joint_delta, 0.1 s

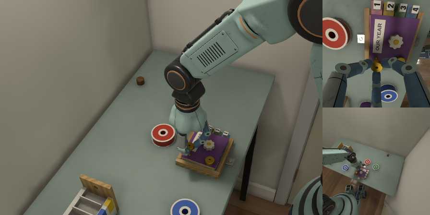R joints 29 4 126 9 41 -166, 299 -173 77, 0 0 -100, -65 76 0, 20, tips 0 -17 146, 16 9 146, -15 9 146. Torso joints 168. Base. Camera 283 425 816, 9 -70 -70, -100 -5 -8

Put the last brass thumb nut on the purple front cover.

R499507503502490499485t500507497i490495495m510496496
